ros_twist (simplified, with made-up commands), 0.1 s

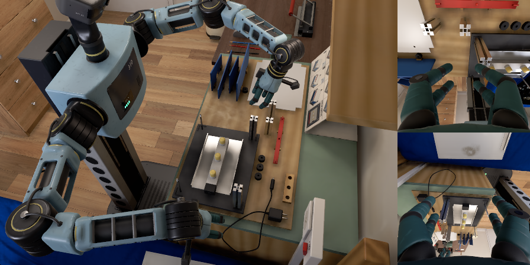R 441 -347 1006, -3 32 -95, -100 -9 0, 100, tips 18 -58 131, 19 58 131, -19 58 131, -19 -58 131. L 520 142 995, -34 0 -94, 0 -100 0, 38, tips 18 27 131, 19 -27 131, -19 -27 131, -19 27 131. Base. Camera 588 -615 1793, -23 56 -79, 96 27 -9

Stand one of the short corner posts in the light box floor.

right_twist: {linear: {x: 0.000, y: 0.000, z: 0.000}, angular: {x: 0.00, y: 0.00, z: 0.00}}
right_gripper: {position: 0.099}
right_thumb: {thumb_x: 0.000, thumb_y: 0.000, thumb_z: 0.000}
right_index: {index_x: 0.000, index_y: 0.000, index_z: 0.000}
right_middle: {middle_x: 0.000, middle_y: 0.000, middle_z: 0.000}
right_ring: {ring_x: 0.000, ring_y: 0.000, ring_z: 0.000}
left_twist: {linear: {x: 0.075, y: 0.198, z: -0.033}, angular: {x: 0.00, y: 0.00, z: 0.00}}
left_gripper: {position: 0.038}
left_thumb: {thumb_x: 0.000, thumb_y: 0.000, thumb_z: 0.000}
left_index: {index_x: 0.000, index_y: 0.000, index_z: 0.000}
left_middle: {middle_x: 0.000, middle_y: 0.000, middle_z: 0.000}
left_ring: {ring_x: 0.000, ring_y: 0.000, ring_z: 0.000}
cmd_vel: {linear: {x: 0.000, y: 0.000}, angular: {z: 0.00}}
